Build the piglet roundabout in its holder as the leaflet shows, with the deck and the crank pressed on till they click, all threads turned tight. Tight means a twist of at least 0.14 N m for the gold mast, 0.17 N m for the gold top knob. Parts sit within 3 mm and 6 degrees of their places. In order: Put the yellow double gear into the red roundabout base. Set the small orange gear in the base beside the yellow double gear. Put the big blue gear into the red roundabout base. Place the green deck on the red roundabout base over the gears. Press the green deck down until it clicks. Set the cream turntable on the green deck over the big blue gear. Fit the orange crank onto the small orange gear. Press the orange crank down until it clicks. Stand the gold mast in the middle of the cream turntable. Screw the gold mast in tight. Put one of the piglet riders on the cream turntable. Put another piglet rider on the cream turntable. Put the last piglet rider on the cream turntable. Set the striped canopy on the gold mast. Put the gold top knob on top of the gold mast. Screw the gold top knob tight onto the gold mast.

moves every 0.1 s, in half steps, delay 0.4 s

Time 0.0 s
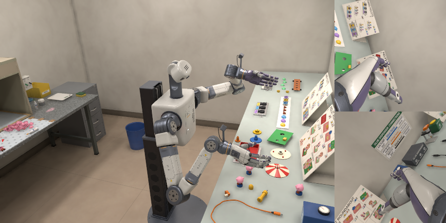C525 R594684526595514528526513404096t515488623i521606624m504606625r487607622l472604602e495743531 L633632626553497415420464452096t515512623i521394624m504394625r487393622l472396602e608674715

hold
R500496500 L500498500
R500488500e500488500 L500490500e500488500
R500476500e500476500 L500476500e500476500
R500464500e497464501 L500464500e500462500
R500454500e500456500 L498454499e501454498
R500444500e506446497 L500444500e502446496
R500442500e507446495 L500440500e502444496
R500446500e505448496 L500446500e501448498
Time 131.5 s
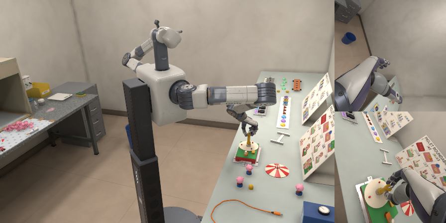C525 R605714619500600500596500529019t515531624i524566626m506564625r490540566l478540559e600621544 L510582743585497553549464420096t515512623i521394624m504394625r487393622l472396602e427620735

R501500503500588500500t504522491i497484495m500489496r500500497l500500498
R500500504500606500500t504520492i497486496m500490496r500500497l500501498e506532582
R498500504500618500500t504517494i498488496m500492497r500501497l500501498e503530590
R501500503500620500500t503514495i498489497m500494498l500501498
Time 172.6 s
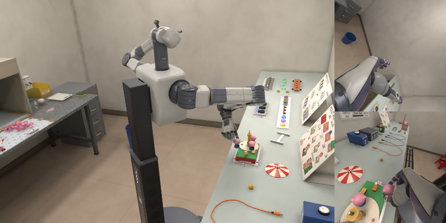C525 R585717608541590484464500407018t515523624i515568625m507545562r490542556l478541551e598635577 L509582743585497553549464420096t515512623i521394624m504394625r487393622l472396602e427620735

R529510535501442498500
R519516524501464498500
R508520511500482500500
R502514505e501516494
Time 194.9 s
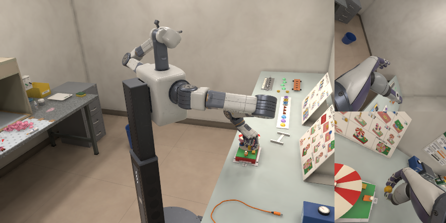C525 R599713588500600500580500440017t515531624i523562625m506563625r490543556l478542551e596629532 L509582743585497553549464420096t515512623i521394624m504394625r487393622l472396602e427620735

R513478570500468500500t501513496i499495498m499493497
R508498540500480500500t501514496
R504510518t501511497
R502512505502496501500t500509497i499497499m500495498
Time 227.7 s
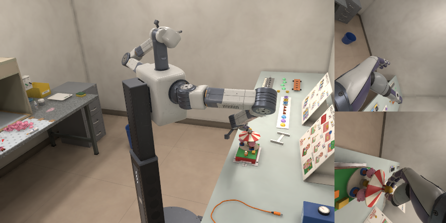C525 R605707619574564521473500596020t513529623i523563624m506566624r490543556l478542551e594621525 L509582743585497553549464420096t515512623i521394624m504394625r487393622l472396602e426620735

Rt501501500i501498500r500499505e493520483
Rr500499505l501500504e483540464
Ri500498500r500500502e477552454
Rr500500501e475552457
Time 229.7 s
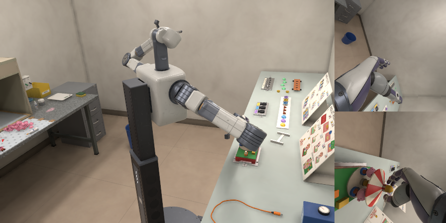C525 R605708619574565521473500596032t515523624i523570625m506571625r490540566l479539560e575655506 L509582743585497553549464420096t515512623i521394624m504394625r487393622l472396602e427620735

Re462550500
Re459550501
R502496501497498510500e479528505
R503490499492492523500
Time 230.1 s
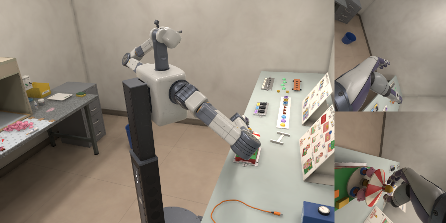C525 R605708619573565521473500596032t515523624i523570625m506571625r490540566l479539560e571661505 L509582743585497553549464420096t515512623i521394624m504394625r487393622l472396602e427620735

R508482502487488538500
R512478499484486548500e562442519
R512474502479484557500e562454532
R512472502473480565500e563470553
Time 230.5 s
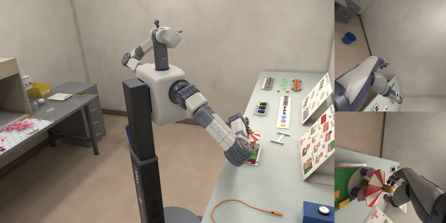C525 R605708619571567521472500596032t515523624i523570625m506571625r490540566l479540560e564669506 L509582743585497553549464420096t515512623i521394624m504394625r487393622l472396602e427620735

R511468506470476570500
R508472506470478566500
R508478506475482552500
R504486505481488535500
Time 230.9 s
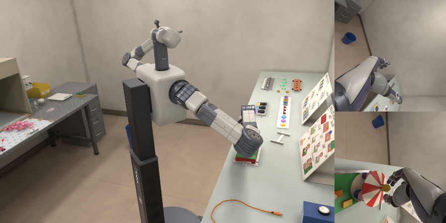C525 R606704619545588517463501593032t515523624i523570625m506571625r490540566l479540560e574661509 L509582743585497553549464420096t515512623i521394624m504394625r487393622l472396602e427620735

R504492502489494521500
R500496500493498510500
hold
hold
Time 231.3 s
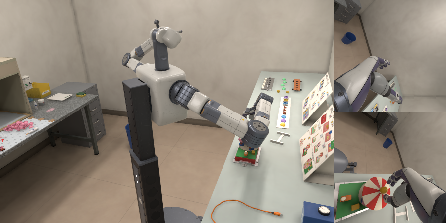C525 R607700619507600504451500587032t515523624i523570625m506571625r490540566l479540560e584658522 L510582743585497553549464420096t515512623i521394624m504394625r487393622l472396602e427620735

hold
R497488494499506502500t500490500i500511500m500510500
R490476481499514502500t500486500i500514500m500514500
R477476458500532504500
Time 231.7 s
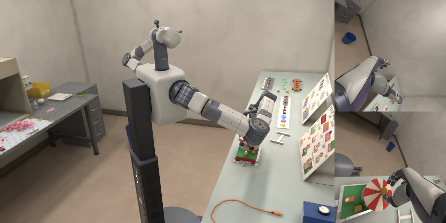C525 R606699619500600500449500586032t515523624i523570625m506571625r490540566l479540560e587658527 L509582743585497553549464420096t515512623i521394624m504394625r487393622l472396602e427620735

R465488437498550508500
R456498420497562510500
R451500416499568511500
R450502415500568509500
R451504413501570512500
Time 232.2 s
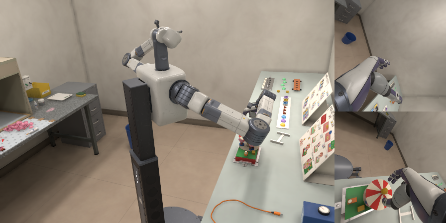C525 R605696616499600500457500590057t515511624i523583625m506583625r490540566l479540560e585656522 L510582743585497553549464420096t515512623i521394624m504394625r487393622l472396602e427620735

R451502413501570512500
R452502414502568510500
R452502419503566508500
R456502425504560509500
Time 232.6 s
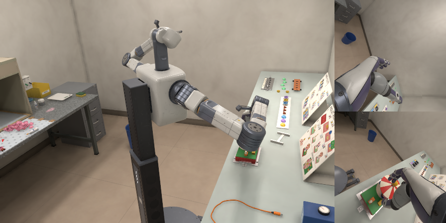C525 R596696601493600500498499600060t515509624i523584625m506584625r490540566l479540560e573648501 L509582743585497553549464420096t515512623i521394624m504394625r487393622l472396602e427620735

R466502444505546507500
R478500464503530506500
R490502481501516503500
R497500489499508502500
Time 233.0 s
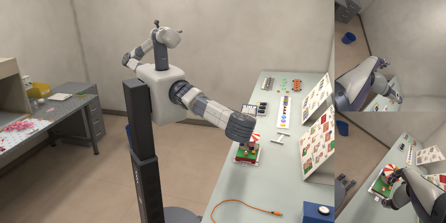C525 R587696585488599505541500591060t515509624i523584625m506584625r490540566l479540560e558626485 L509582743585497553549464420096t515512623i521394624m504394625r487393622l472396602e427620735

hold
hold
hold
hold
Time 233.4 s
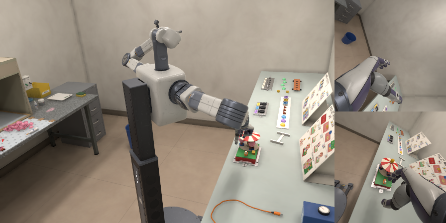C525 R581696577487599511561499579060t515509624i523584625m506584625r490540566l479540560e551612482 L509582743585497553549464420096t515512623i521394624m504394625r487393622l472396602e427620735

hold
hold
hold
hold
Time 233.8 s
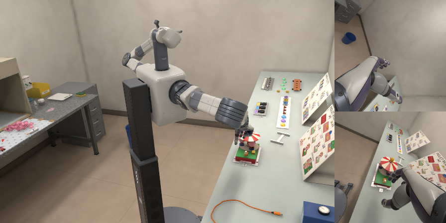C525 R581696576487599511562500579060t515509624i523584625m506584625r490540566l479540560e550611482 L509582743585497553549464420096t515512623i521394624m504394625r487393622l472396602e427620735

hold
hold
hold
hold
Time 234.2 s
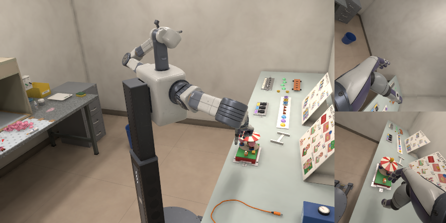C525 R581696576487599511562500579060t515509624i523584625m506584625r490540566l479540560e550611482 L509582743585497553549464420096t515512623i521394624m504394625r487393622l472396602e427620735

done
